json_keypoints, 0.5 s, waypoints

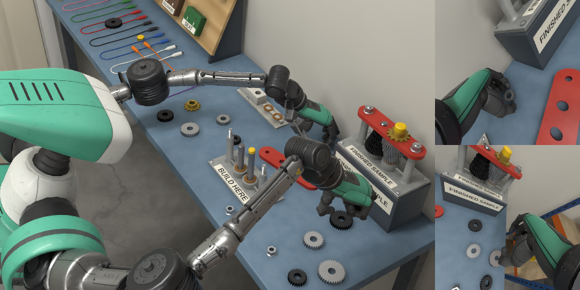R 706 -282 135, -1 0 -100, 99 -13 -1, 24, tips 17 20 107, 16 74 107, 6 44 74, -10 40 66, -21 39 60. L 812 37 16, 4 -2 -100, -97 25 -4, 42, tips 15 -19 124, 21 -76 125, 4 -76 126, -12 -76 122, -28 -78 109. Base. Camera 230 -917 1001, 23 70 -67, 95 -31 1
{"right": {"points": [707.0, -282.4, 255.2, 684.4, -279.2, 135.4, 727.7, -284.9, 135.1], "thumb": [16.6, 19.9, 106.8], "index": [16.5, 73.5, 107.3], "middle": [6.2, 43.6, 73.8], "ring": [-9.8, 40.3, 65.9], "little": [-21.1, 39.2, 59.6]}, "left": {"points": [807.3, 39.7, 135.7, 781.6, 45.0, 14.5, 841.6, 29.5, 17.0], "thumb": [14.9, -18.9, 124.5], "index": [21.2, -75.7, 125.5], "middle": [3.8, -76.1, 125.5], "ring": [-12.1, -76.2, 122.0], "little": [-28.0, -78.2, 109.4]}, "base": [0.0, 0.0, 0.000]}

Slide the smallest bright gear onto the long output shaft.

{"right": {"points": [708.2, -282.4, 253.9, 685.2, -279.2, 134.1, 728.8, -284.9, 133.7], "thumb": [16.5, 20.2, 106.8], "index": [16.3, 73.6, 107.2], "middle": [6.2, 43.6, 73.9], "ring": [-9.9, 40.5, 65.9], "little": [-21.5, 38.7, 59.1]}, "left": {"points": [808.3, 39.0, 132.0, 788.6, 43.0, 11.2, 836.1, 30.6, 13.0], "thumb": [14.9, -27.4, 124.5], "index": [21.2, -67.2, 125.5], "middle": [3.8, -67.1, 125.5], "ring": [-12.1, -67.2, 122.0], "little": [-28.0, -70.2, 109.4]}, "base": [-0.1, 0.0, 0.000]}
